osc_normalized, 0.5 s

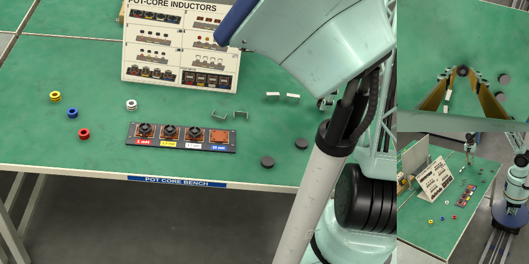R 570 -232 54, 0 0 -100, -96 29 0, 40. Base. Camera -373 542 1065, 65 -22 -73, -28 -96 5

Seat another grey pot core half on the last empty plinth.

[-0.070, 0.684, 0.172, -0.012, -0.002, 0.679, 0.70, 0.000, 0.000, 0.000]
